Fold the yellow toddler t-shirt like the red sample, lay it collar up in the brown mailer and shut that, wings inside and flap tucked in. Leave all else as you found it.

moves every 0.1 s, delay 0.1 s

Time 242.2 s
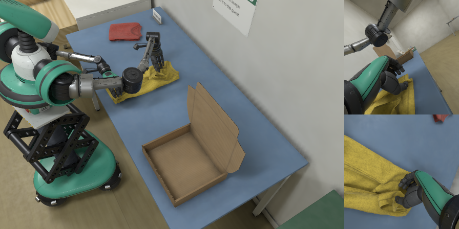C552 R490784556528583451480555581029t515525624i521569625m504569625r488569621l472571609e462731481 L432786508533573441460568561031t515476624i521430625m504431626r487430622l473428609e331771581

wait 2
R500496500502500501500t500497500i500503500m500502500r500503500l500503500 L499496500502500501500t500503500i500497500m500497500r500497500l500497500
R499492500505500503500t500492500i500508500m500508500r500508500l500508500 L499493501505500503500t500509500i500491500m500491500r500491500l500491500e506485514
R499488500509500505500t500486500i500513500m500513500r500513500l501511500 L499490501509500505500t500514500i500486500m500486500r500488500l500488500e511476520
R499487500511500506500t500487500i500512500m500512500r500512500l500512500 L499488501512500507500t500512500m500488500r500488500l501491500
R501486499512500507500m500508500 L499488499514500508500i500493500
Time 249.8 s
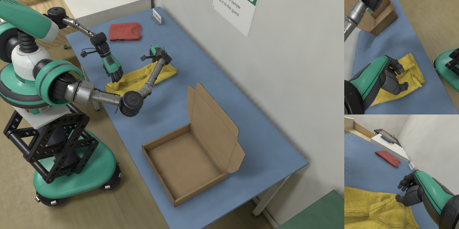C552 R484772566484594532485466593015t515532625i521562625m504562626r487563621l472565609e462740454 L429771531494599511433488573028t515475624i521432625m504431625r487431622l473428609e351727597

R507498492496506499500t501508497i499494498m500496498 L512495529491487492500t500496500i500503500m500502500e475507513
R507500492496505499500t500501500i499500500m500499500 L514495529491487492500t501488497i500507498m500504499e477506511
R507500492497504499500 L516496529491487492500t500501500i500499500m500499500e480508508
R507500492497504499500i500503501m500502501 L518497530491487492500e482510506
R508500491497505498500 L519497531491486492500t499509502m500497501e485510504
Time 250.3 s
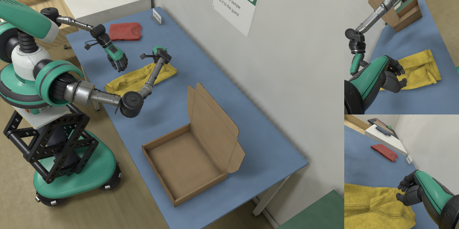C552 R487772562488596527493472596012t515533624i521561625m504560625r487562621l473563609e463738451 L437769546508600495418509556023t515471623i521434625m504432625r487432622l473429609e340731602

R507500491496505498500 L519498530491487493500e488509503
R506500492497504499500 L518499528492488494500
R505500494497503500500 L516499523494491495500
R505500495498502499500 L512499518495493496500
R503500497 L508500510497495497500
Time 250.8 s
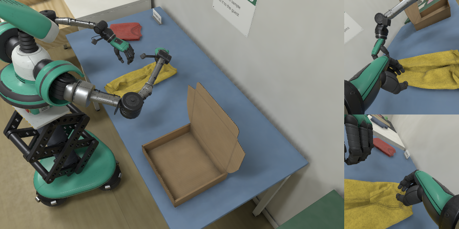C552 R490772558491597522499477597013t515533624i521561625m504561625r487562621l473563609e463736449 L445769558519597485411523539028t515474624i521432625m504431625r487432622l473429609e336734603

L503500505
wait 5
L500499499
hold
hold
hold
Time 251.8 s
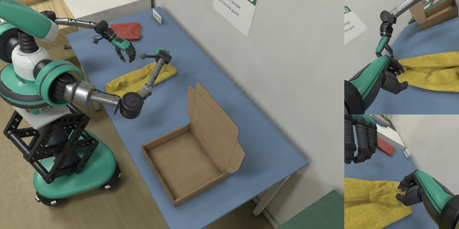C552 R491772558492597522499478597013t515533624i521561625m504561625r487562621l473563609e463736448 L447768559521597484410525536028t515474624i521432625m504431625r487432622l473429609e336735603

R499499500 L499499500
R498499503 L498499502 B500500498
R496499506 L496499505500499500500 B500499495
R495500509500499500500 L494500507 B500498492
R493500512500498500500e501499511 L493500508500498500500 B500498490
R492500515500497500500e502499514 L492500510500497500500 B500497487
R490499518500497500500 L490500513500497500500 B500497485
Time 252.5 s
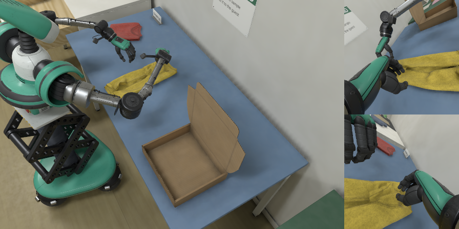C552 R491772558492597522500478597013t515533624i521561625m504561625r487562621l473563609e463736448 L447768560521597484410525536028t515474624i521432625m504431625r487432622l473429609e336735603

R488500519500496500500 L488501515500497500500 B499496482
R487499522500496500500 L487499517500496500500 B499496481
R485499524500496500500 L485499517500495500500 B500496479
R484499525500496500500 L485499518500495500500 B500496478
R485500527500495500500 L485500520500496500500 B500495476
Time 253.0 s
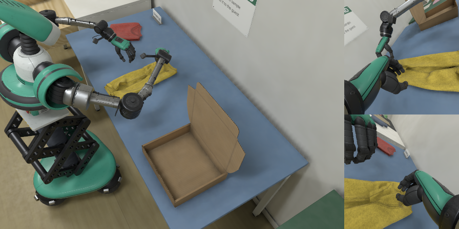C552 R491772558491597522500478598013t515533624i521561625m504561625r487562621l473563609e462737449 L447768559521596484410526536028t515474624i521432625m504431625r487432622l473429609e336735605

R484500528500495500500 L484500521500496500500e478495505 B499495476
R484499528500495500500 L484500519500495500500e478494505 B499495475
R482499528500495500500 L483500520500495501500 B499495475
R482499528501495499500 L483500520500495501500 B500495475
R484500528501496499500 L484500521500496500500 B500495475
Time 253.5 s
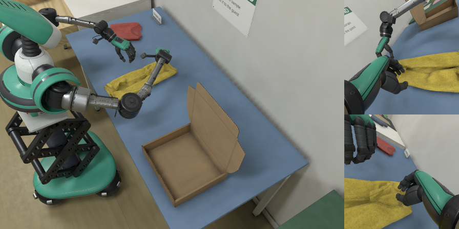C552 R491772558491597521499478598013t515533624i521561625m504561625r487562621l473563609e460738450 L447768559521596484410525536028t515474624i521432625m504431625r487432622l473429609e337733607

R485500527500496500500 L485500521500496500500 B500495476
R485499525500496500500e499497523 L485500519500496500500 B500495477
R485499524500496500500e499496521 L486499517500495500500 B500496479
R487499522500496500500 L487499516500496500500 B499496480
R488500520500497500500 L488499515500497500500 B499496482
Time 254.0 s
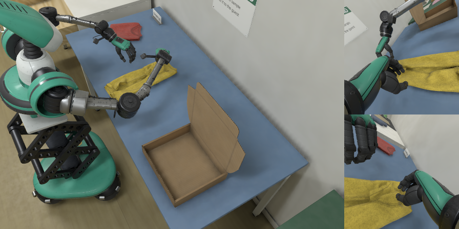C552 R491772557491597522500478598013t515533624i521561625m504561625r487562621l473563609e459738450 L447768559521596484410526536028t515474624i521432625m504431625r487432622l473429609e337732607

R490499517501497499500 L489500513500497501500 B500497484
R491499514501497499500 L491500510500497501500 B500498487
R494500513500498500500 L494500509 B500498489
R494500510 L495500507500499500500 B500498492
R496499506500499500500 L496499504 B500499495
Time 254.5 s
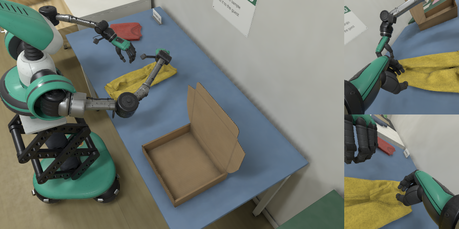C552 R491772557492597522500478598013t515533624i521561625m504561625r487562621l473563609e457738451 L447768559521596484410525537028t515474624i521432625m504431625r487432622l473429609e338730607

B500499497
hold
hold
R500500500 L500500500500499500500
hold
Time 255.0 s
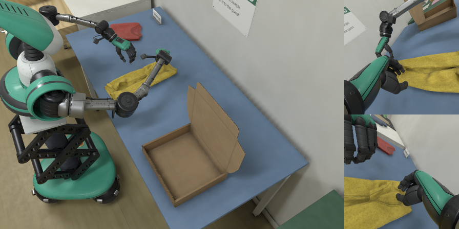C552 R492772557492597522500478598013t515533624i521561625m504561625r487562621l473563609e457738451 L447768559521597484411525537028t515474624i521432625m504431625r487432622l473429609e338730607

hold
hold
R501500498500502500500t500496500i500504500m500504500r500504500l500504500 L507500504500499501500
R503500497499504501500t500492500i500507500m500507500r500507500l500507500 L516500509500497502500
R505500495499507501500t500493500 L525500514500495502500
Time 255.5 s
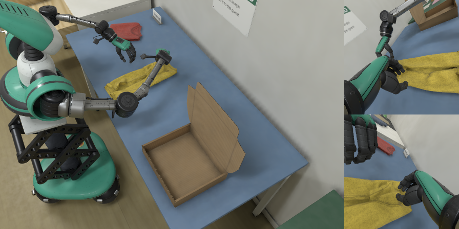C552 R492772556492597522502478598017t515531624i521563625m504563625r487563621l473565610e457738450 L449768560520597484410525535028t515474624i521432625m504431625r487432622l473429609e340731607

R507500495498509501500m500504500r500504500 L532501517500494503500
R507501494498511501500 L537503520500493503500
R507502494498512501500 L540504522500493504500
R507504494498513501500 L541506523500492504500
R507504495497513502500 L541507522500491504500e537499488
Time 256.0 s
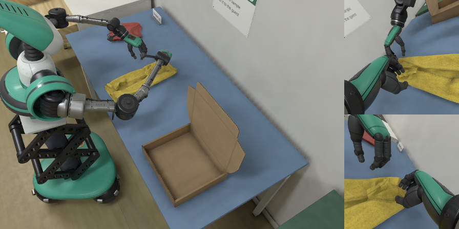C552 R495773553494598520519481596028t515525624i521568625m504568625r487569621l473570609e458737446 L466770569515598485405519525028t515474624i521432625m504431625r487432622l473429609e357733603

R506506497497512502500 L542509519500492503500e538498485
R506508498497511501500 L542512516500493503500
R505512498497511501500 L541518509501494503500
R504517499497511501500 L538523504501494502500
R502523500498508500500 L527528500501495501500
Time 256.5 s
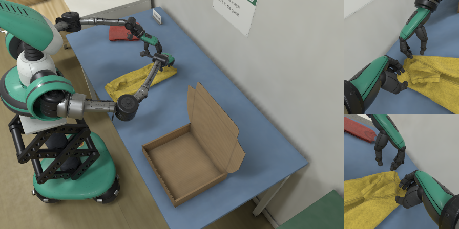C552 R498778552494598516540487591028t515525624i521568625m504568625r487569621l473570609e458736445 L487777577510599486402512513028t515474624i521432625m504431625r487432622l473429609e376734592

R500527501499504500500 L514531498
R498525502 L505527498
R498518503 L501519499
R498510501 L500509500
L499504500
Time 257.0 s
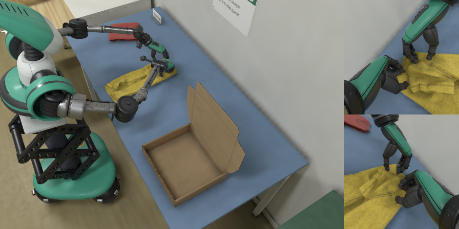C552 R498789553495599515545488589028t515525624i521568625m504568625r487569621l473570609e456741447 L493789576510599487401511510028t515474624i521432625m504431625r487432622l473429609e380738588

hold
R500502500
hold
Rt500499500
R500502499
R501502498 L500500502500499500500
R503502496500501500500e502497496 L499500504
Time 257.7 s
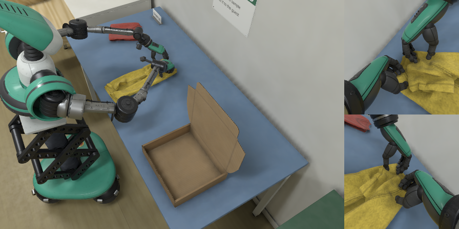C552 R498789553495599515545488589027t515526624i521568625m504568625r487569621l473570609e456741447 L493789576510599487401512510028t515474624i521432625m504431625r487432622l473429609e380738588

R504502494499502500500t499498501 L498500505500498501500
R505502492499502500500 L497500506
R505502491499502500500 L497500506501498501500t500501501
R505502490499502500500t497496500 L496500506501498501500
R505502489499502500500 L496500506500498501500e497495504
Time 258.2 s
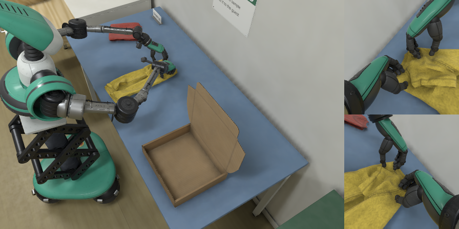C552 R500789550495599515547489587026t516527624i521568625m504568625r487569621l473570609e457739444 L491790579510599488401510507028t515475625i521432625m504431625r487432622l473429609e379738589

R505502490499502500500 L497500507500498500500
R504501492499502500500 L497500506500498500500t500500499
R503502493t498497501 L498500504501498500500
R503502494 L498500503
R502502496500501500500
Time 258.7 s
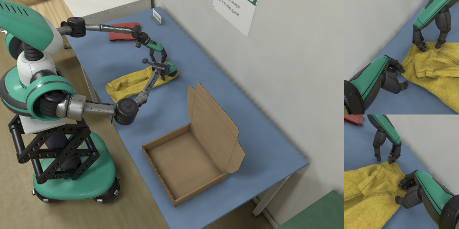C552 R502789546496599514550490586028t515525624i521568625m504568625r487569621l473570609e457739442 L490790582510599489401510503029t515475624i521432625m504431625r487432622l473429609e377737591

hold
Rt498497500
hold
hold
L500497500
L500493500
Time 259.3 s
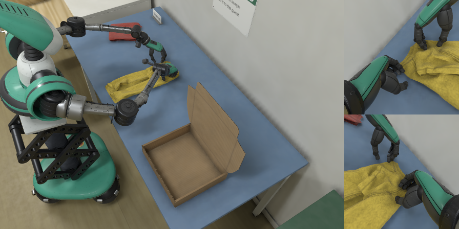C552 R502789545496599514551490586028t515525624i521568625m504568625r487569621l473570609e457739442 L490789582510599489401510503029t515475624i521432625m504431625r487432622l473429609e377737591

L501490498499500499500
L503490495499501498500
L505492491
Rt498498500 L508494487500502498500
L509497485
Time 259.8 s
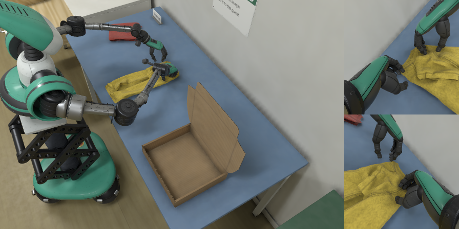C552 R502789545496599514551490586028t515525624i521568625m504568625r487569621l473570609e457739442 L491785580512599489401512504029t515475624i521432625m504431625r487432622l473429609e377736591

L509500485500502499500
L509502485500502498500
L508505487
Rt497498501 L506508491
L503511496
